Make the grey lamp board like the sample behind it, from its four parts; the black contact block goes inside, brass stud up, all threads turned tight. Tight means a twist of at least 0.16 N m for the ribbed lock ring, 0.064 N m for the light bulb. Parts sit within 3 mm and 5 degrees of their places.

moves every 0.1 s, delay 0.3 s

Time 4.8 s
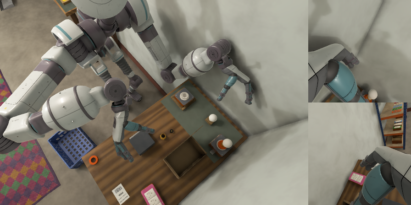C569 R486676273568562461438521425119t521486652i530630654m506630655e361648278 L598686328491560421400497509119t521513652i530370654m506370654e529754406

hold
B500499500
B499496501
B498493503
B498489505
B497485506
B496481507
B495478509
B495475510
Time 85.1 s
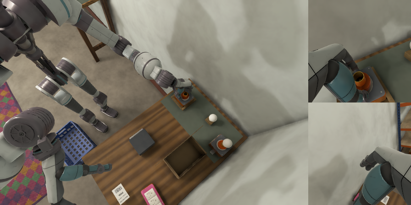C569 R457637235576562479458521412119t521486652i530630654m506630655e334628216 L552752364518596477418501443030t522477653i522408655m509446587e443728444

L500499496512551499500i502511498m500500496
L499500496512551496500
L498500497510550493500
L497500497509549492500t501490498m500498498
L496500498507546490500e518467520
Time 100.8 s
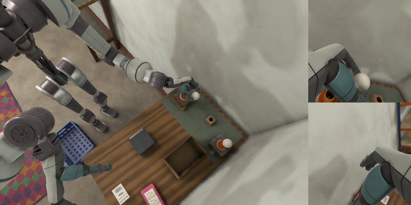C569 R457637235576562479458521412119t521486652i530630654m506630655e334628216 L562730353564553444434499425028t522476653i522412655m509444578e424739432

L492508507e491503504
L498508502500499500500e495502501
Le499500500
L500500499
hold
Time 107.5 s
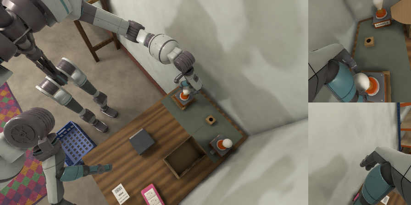C569 R457637234575562479458521412119t521486652i530630654m506630655e334628216 L553733363480598504405480525036t521481653i522404654m508446593e467706452

L494502504490450495500
L493502502492450493500e475525473
L493502501494456492500e475522465
L494502500496465493500
L496502499499478496500
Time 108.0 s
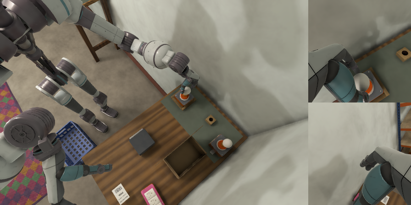C569 R457637235576562479458521412119t521486652i530630654m506630655e334628216 L552733364494593465421474444036t521481653i522404654m509446593e455719441

L498502499501491498500
L500501500
hold
hold
hold
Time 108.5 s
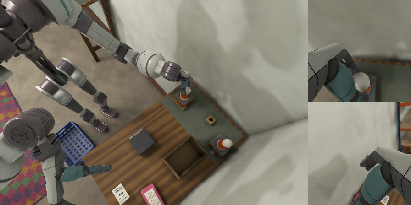C569 R457637234576562479458521412119t521486652i530630654m506630655e334628216 L551733364523590462458474413036t521481653i522404654m509446593e447727429

Lt500498500i500502500
L501500500500502501500t500495500i500504500
L501500500500505501500
L502500500501509502500t500496500i500504500
L503500500503518504500t500497500i500504500
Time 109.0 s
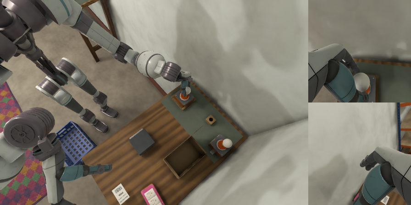C569 R457637234576562479458521412119t521486652i530630654m506630655e334628216 L551733364523590462457475413035t521481653i522404654m509446593e447727429

L504499500504528506500t500501500
L505500499507539508500t500501500i500499500e522482529
L506500497510548508500t500496500i500502500m500500498e528475530
L506499496512552507500t501492499i501506499m500501496e530471526
L504499495512553505500t501490499i501509499e528470520
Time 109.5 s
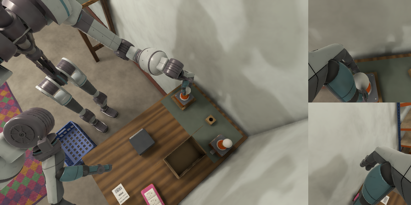C569 R457637234576562479458521412119t521486652i530630654m506630655e334628216 L552734364508592462437475426029t521476653i522409654m509446593e451724434

L502500494513553503500m500500496
L500499494513553500500t500491499i501509499m500500496
L498499494513553497500m500500496
L497500495512553495500m500500496
L495500495511553493500m500500496
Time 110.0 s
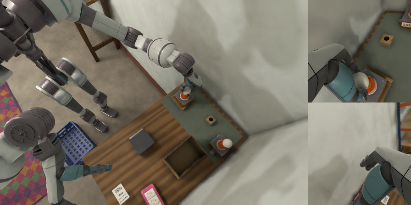C569 R457637235576562479458521412119t521486652i530630654m506630655e334628216 L553734363475597497403475500026t522474653i522410654m509446589e465709446

L494500497509553491500
L493500499507553490500m500500496
L493501500505553489500
L493501502502552489500
L494501503500551490500m500499498e500481535
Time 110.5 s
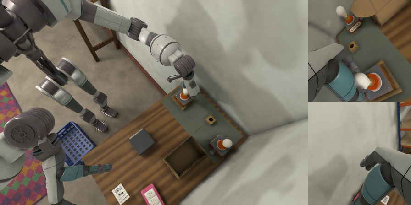C569 R457637234576562479458521412119t521486652i530630654m506630655e334628216 L552734362498594533434474570026t522474653i522410654m509446583e472699454

L495501505498548491500e501479533
L497500506497545492500
L498501505496541494500
L499500504496537495500
L500500503496527497500
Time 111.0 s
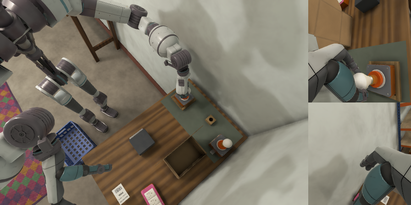C569 R457637235576562479458521412119t521486652i530630654m506630655e334628216 L551734362545587518514473595026t522474653i522410654m509445579e472690471

L500500502498514499500
L500500500
hold
hold
hold
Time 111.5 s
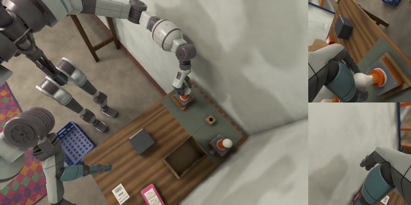C569 R457637235576562479458521412119t521486652i530630654m506630655e334628216 L550735363553582480566474570026t522474653i522410654m509445579e472687476

L500499500500499500500t500495499i501505499
L500499500500498500500t500499500i500501500
L499499500500498500500t500501500i500499500
L499499499500496501500
L500499498501491501500t500501500i500499500
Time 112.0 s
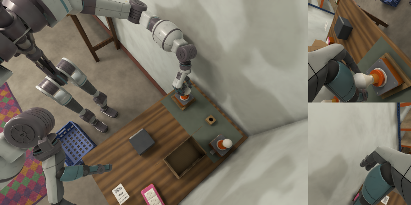C569 R457637235576562479458521412119t521486652i530630654m506630655e334628216 L550735363554582480566474570027t522475653i522410654m509445579e472687476

L500499498501484502500t500501500i500499500
L500500496502473504500t500504500i499495500
L501500495503463506500t500505500m500501506
L503499493503457508500t500504500m500500507e500515477
L504499494502454509500t500501500m500499509e501518471
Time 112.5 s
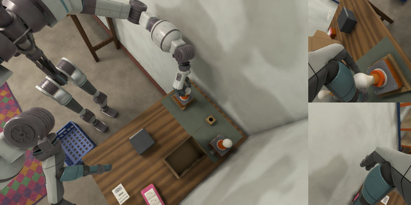C569 R457637235576562479458521412119t521486652i530630654m506630655e334628216 L550734363554584492552475582030t522477654i522408655m509445579e472687476

L505499495501451510500m500500508e502516469
L506499497499450511500m500500507
L507498498496450511500
L507500501495450510500
L506500503493450509500
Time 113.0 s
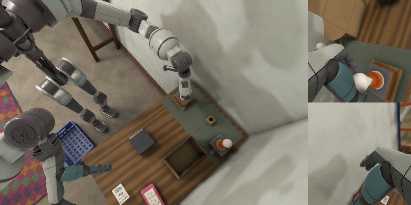C569 R457637234575562479458521412119t521486652i530630654m506630655e334628216 L551734362532590528487474596036t521481653i521404655m509445588e472694464

L505500504491450508500
L503501505489450506500
L502501506488450504500
L500500507488451502500
L499501507488451501500
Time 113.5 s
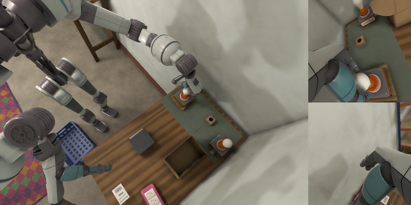C569 R457637234576562479458521412119t521486652i530630654m506630655e334628216 L553734362482596520414475545036t522481654i521404655m509445592e471701451

L497502506487451498500
L495502505488450495500
L494502504489450493500e473527480
L493502503491451492500e473525472
L493502501493458492500e474523465
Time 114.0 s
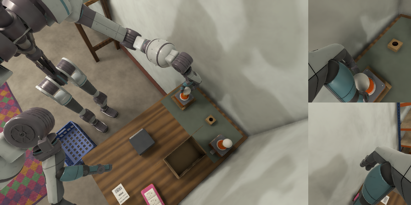C569 R457637235576562479458521412119t521486652i530630654m506630655e334628216 L553734364483595475410475465036t522480654i521404655m509445592e461713445

L494503499496468494500e479517467
L496503499499481496500
hold
L500501501
hold
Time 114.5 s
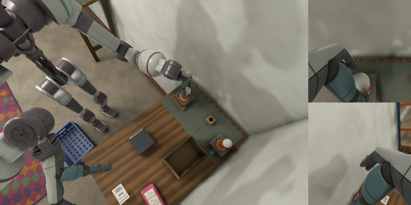C569 R457637234576562479458521412119t521486652i530630654m506630655e334628216 L551734364521590461454474415036t522480654i521404655m509445592e447726431

Lt500498500i500501500
L500500499500501501500t500495500i501505500
L500500499500502501500t500495500
L501500499501504501500t500495500i501505500
L501500500501508502500t500495500i500505500
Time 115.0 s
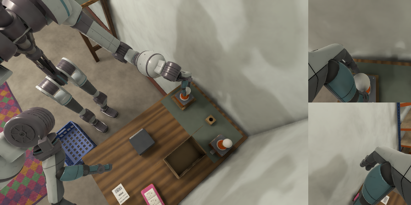C569 R457637235576562479458521412119t521486652i530630654m506630655e334628216 L551734364523590462456475414035t522480654i521404655m509445592e447727429

L503499500502517504500t500501500
L504500500504526505500t500498499i500503499
L505500499507538507500t500494499i501505499m500500497e522482528
L506500497510547508500t500489498i501508499m500501496e528475530
L506499496512552507500e530471526
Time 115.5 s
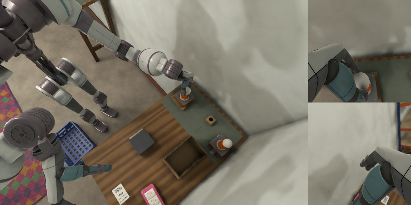C569 R457637234576562479458521412119t521486652i530630654m506630655e334628216 L552734364511592462441475423029t522476654i522410655m509445592e449725432

L504500495512553506500i501509499m500500496e528471520
L502500494513552503500t501491499m500500496
L500500493513552500500m500500496
L498500494513553498500m500500496
L497501495512553496500
